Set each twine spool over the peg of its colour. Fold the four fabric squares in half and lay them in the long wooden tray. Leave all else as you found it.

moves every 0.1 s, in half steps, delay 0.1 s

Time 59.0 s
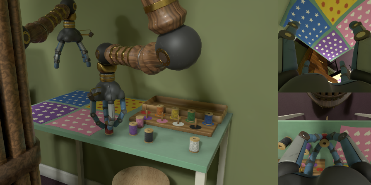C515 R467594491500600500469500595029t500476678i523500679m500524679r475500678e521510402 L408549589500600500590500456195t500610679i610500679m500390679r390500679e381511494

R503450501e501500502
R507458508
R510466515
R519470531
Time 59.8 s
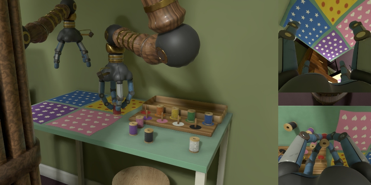C515 R476578504500600500469500595029t500476678i523500679m500524679r475500678e521509409 L408549589500600500590500456195t500610679i610500679m500390679r390500679e381511494

R544494562
R543496560
R541498559i483501491r517499492
R540500557
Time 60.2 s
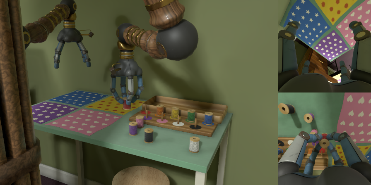C515 R486578518500600499469501595029t500476678i523500679m500524679r475500678e522507419 L408549589500600500590500456195t500610679i610500679m500390679r390500679e381511494

R540500557
R539500555
R538498552e519468553
R537498550
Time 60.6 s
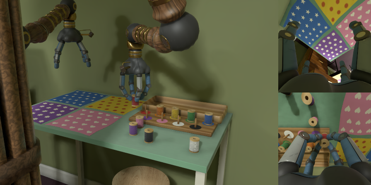C515 R494578531500600499469501595029t500476678i523500679m500524679r475500678e525502431 L408549589500600500590500456195t500610679i610500679m500390679r390500679e381511493

R536500548
R530504544501500502500
R529506540
R525510535
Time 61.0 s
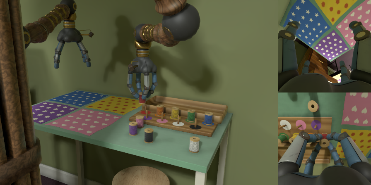C515 R502579542499600499469501595029t500476678i523500679m500524679r475500678e527495441 L408549589500600500590500456195t500610679i610500679m500390679r390500679e381511493

R521512531
R511506517
hold
hold
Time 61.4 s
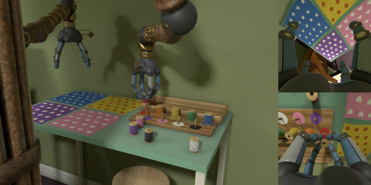C515 R505581548499600499469501595029t500476678i523500679m500524679r475500678e526492447 L408549589500600500590500456195t500610679i610500679m500390679r390500679e380511493

hold
R500500496
R499504498501500497500i484501491m499482491r517499491
R500508500
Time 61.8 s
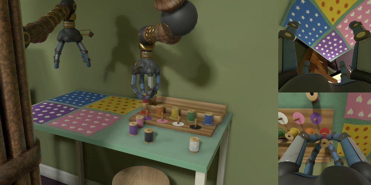C515 R506581548499600500469500595029t500476678i523500679m500524679r475500678e527492447 L408549589500600500590500456195t500610679i610500679m500390679r390500679e380511493

R499510498502498499500
R499510498
R499508498
R499508498
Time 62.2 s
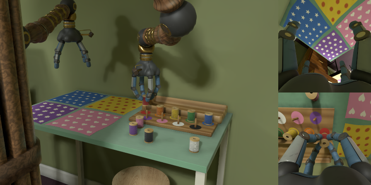C515 R505584548500600500468500595029t500476678i522500678m499525679r475499678e526493447 L408549589500600500590500456195t500610679i610500679m500390679r390500679e381511493

R499510496
R499510496
R501510497
R501510497
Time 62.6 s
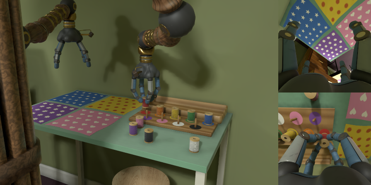C515 R505586548500600501468500595029t500476678i522500678m499525679r475499678e525493447 L408549589500600500590500456195t500610679i610500679m500390679r390500679e381511493

R499508498
R499508498
R499510498
R499510496
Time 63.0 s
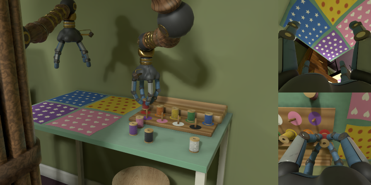C515 R506589548500600500468500595029t500476678i522500678m499525679r475499678e524494447 L408549589500600500590500456195t500610679i610500679m500390679r390500679e381511493

R499508496
R501508497
R501510497
R499510498e499494513
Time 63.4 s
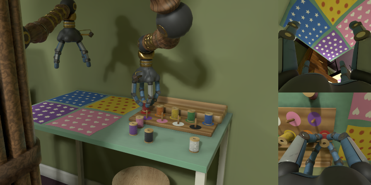C515 R506591548500600500468500595029t500476678i522500678m499525679r475499678e523494448 L408549589500600500590500456195t500610679i610500679m500390679r390500679e381511493

R499508498
R499508498
R499506496t499512494i485500492m500482491r518500490
hold
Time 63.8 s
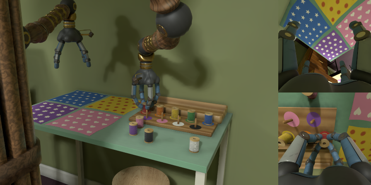C515 R505594548500600500468500595029t500476678i522500678m499524679r475499678e523494448 L408549589500600500590500456195t500610679i610500679m500390679r390500679e381511493

R499498498
hold
hold
hold
hold
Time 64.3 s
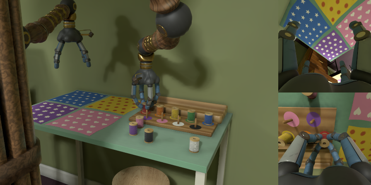C515 R505593548500600501468500595029t500476678i523500678m500525679r475500678e523494449 L408549589500600500590500456195t500610679i610500679m500390679r390500679e381511493

hold
Rt500506497i492500496m500491496r509500496
Rt500501500i499500500m500499500r501500500
Rt500499500i501500500m500501500r499500500
Rt500498500i501500500m500501500r498500500
Rt500498499i502500499m500502499r498500499
Rt500497499i503500499m500502499r498500499
Rt500494500i508500500m500507500r494500500
Rm500506500
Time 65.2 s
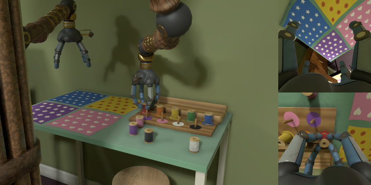C515 R505594548500600501468500595036t500472678i526500678m500528679r472500678e523494448 L408549589500600500590500456195t500610679i610500679m500390679r390500679e381511493

Rr496500501
hold
hold
hold
R500480496
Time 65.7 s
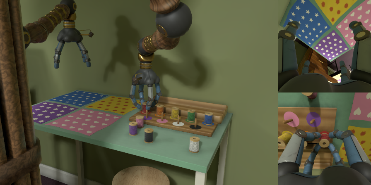C515 R505593548500600501468500595046t500467679i533500679m500533679r467500679e523494448 L408549589500600500590500456195t500610679i610500679m500390679r390500679e381511493

R500462496
R500460496
R501468491t500499500i501500500m500501500r499500500
R501476480
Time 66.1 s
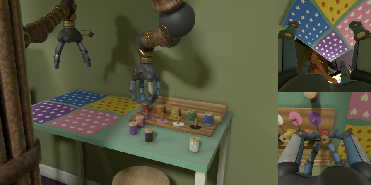C515 R506587548500600501468499595046t500467679i533500679m500533679r467500679e525494447 L408549589500600500590500456195t500610679i610500679m500390679r390500679e381511493

R499482466t500498500i502500500m500502500r498500500
R500486451
R501488437t500498500i502500500m500502500r498500500e512518448
R501490433e509520442
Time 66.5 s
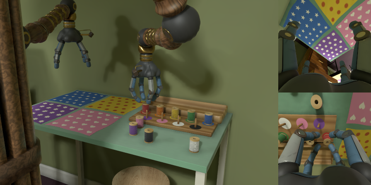C515 R506583539500600501468499595049t500466679i534500679m500535679r465500679e527497439 L408549589500600500590500456195t500610679i610500679m500390679r390500679e381511493

R501494431e503522443
R501498433i501500500e499520444
R501500437e499518449
R501502437497502499500e497516449
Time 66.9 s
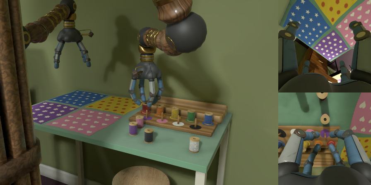C515 R506582523500600502468499595052t500465679i536500679m500536679r464500679e528503420 L408549589500600500590500456195t500610679i610500679m500390679r390500679e381511493

R502502435
R501500433498500501500
R501500433
R500502435
